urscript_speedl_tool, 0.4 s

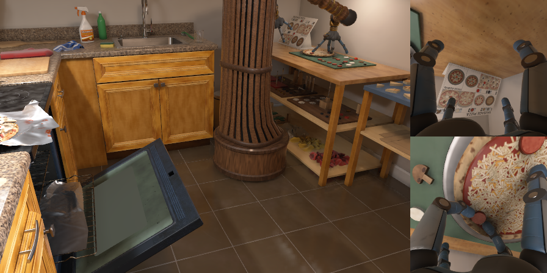R 1044 524 2744, 0 100 0, 14 0 99, 31, tips 0 -25 163, 136 0 166, 0 26 164, -136 0 165. L 667 407 3018, 36 81 47, -91 42 -2, 195, tips 0 110 179, 110 0 179, 0 -110 179, -110 0 179. Base. Camera 1353, 0 43 90, 100 0 0

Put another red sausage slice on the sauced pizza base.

speedl(in_tool([-0.002, 0.000, 0.002, 0.00, 0.00, 0.00]), a=5) # right
rq_move(207) # right
set_thumb([0.000, -0.004, 0.000]) # right
set_index([-0.012, 0.000, 0.007]) # right
set_middle([0.000, 0.005, 0.001]) # right
set_ring([0.000, 0.000, 0.000]) # right
speedl(in_tool([0.000, 0.000, 0.000, 0.00, 0.00, 0.00]), a=5) # left
rq_move(0) # left
set_thumb([0.000, 0.000, 0.000]) # left
set_index([0.000, 0.000, 0.000]) # left
set_middle([0.000, 0.000, 0.000]) # left
set_ring([0.000, 0.000, 0.000]) # left
set_base([0.000, 0.000, 0.000])
